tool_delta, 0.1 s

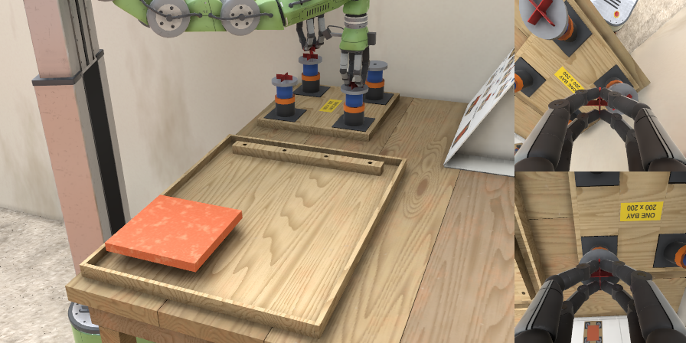R 234 571 1615, 0 100 1, 43 -1 90, 0, tips 18 -8 145, 18 7 146, -18 7 147, -18 -8 146. L 134 531 1841, 1 100 0, -38 1 92, 0, tips 18 6 147, 18 -8 146, -18 -7 146, -18 6 146. Base. Camera 1515, -2 46 89, 100 5 0

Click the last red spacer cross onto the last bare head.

R500500501500500500500t500499499i500501499m500501499r500499499 L500500500t500491496i500514493m500511495r500488495 B500500500
